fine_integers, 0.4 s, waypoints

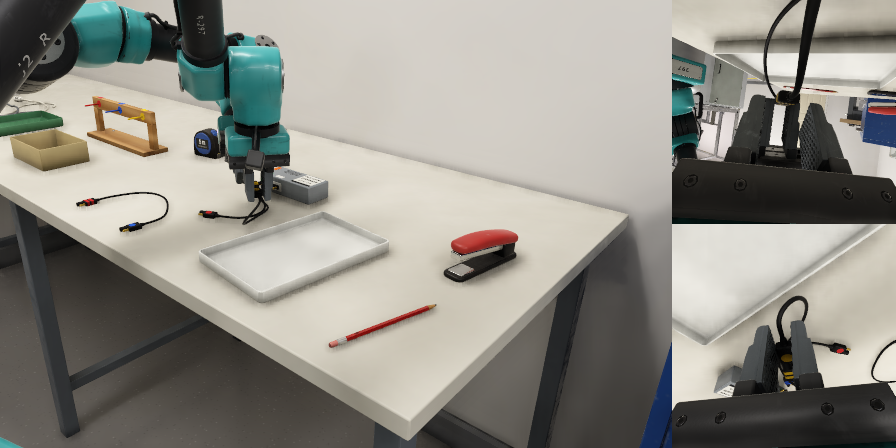R 661 -143 889, 7 7 -100, -65 76 1, 16. L 703 -106 904, -57 -50 -65, 66 -75 0, 34. Camera -87 -621 1214, 84 38 -40, 42 -91 2
66110,-14290,88947,-10652,28622,626,1575,70255,-10642,90350,24478,9137,-11220,3388

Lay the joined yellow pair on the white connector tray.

63822,-23787,87914,-4311,30000,140,0,71898,-3152,95400,23962,9880,-11128,3388
